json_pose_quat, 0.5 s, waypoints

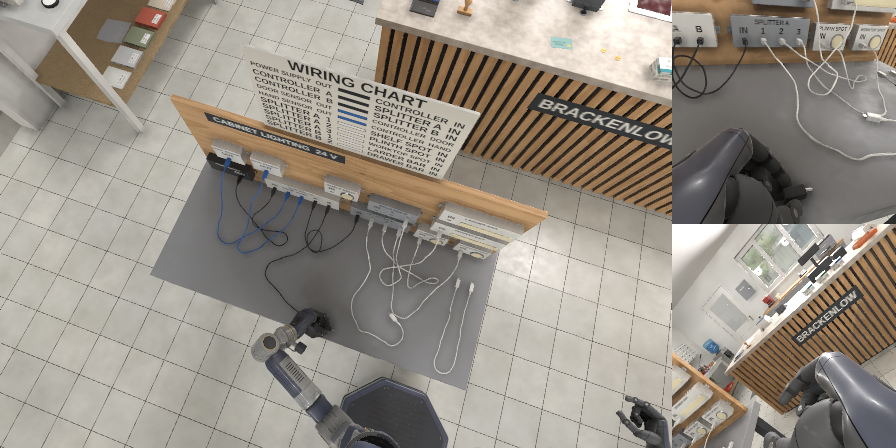R 398 -445 179, 34 93 -14, 94 -35 0, 18, tips 15 23 124, 15 70 125, 6 43 74, -10 40 66, -22 39 60. L 332 412 13, 4 -64 -77, -100 -6 0, 6, tips 16 -31 124, 16 -62 125, 6 -43 74, -10 -40 66, -21 -39 59. Base. Camera 248 350 1402, 30 10 -95, 34 -94 0
{"right": {"position": [0.398, -0.445, 0.179], "rotation": [0.374, -0.619, -0.432, -0.538], "gripper": 0.018, "thumb": [0.015, 0.023, 0.124], "index": [0.015, 0.070, 0.125], "middle": [0.006, 0.043, 0.074], "ring": [-0.010, 0.040, 0.066], "little": [-0.022, 0.039, 0.060]}, "left": {"position": [0.332, 0.412, 0.013], "rotation": [0.234, 0.683, -0.646, 0.247], "gripper": 0.006, "thumb": [0.016, -0.031, 0.124], "index": [0.016, -0.062, 0.125], "middle": [0.006, -0.043, 0.074], "ring": [-0.010, -0.040, 0.066], "little": [-0.021, -0.039, 0.059]}, "base": [0.000, 0.000, 0.000]}

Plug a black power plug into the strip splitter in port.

{"right": {"position": [0.398, -0.445, 0.180], "thumb": [0.015, 0.023, 0.123], "ring": [-0.010, 0.040, 0.065], "little": [-0.021, 0.039, 0.060]}, "left": {"position": [0.331, 0.412, 0.012], "gripper": 0.000, "thumb": [0.016, -0.047, 0.119], "index": [0.018, -0.045, 0.120], "middle": [0.006, -0.043, 0.070], "ring": [-0.010, -0.040, 0.061], "little": [-0.020, -0.039, 0.056]}}
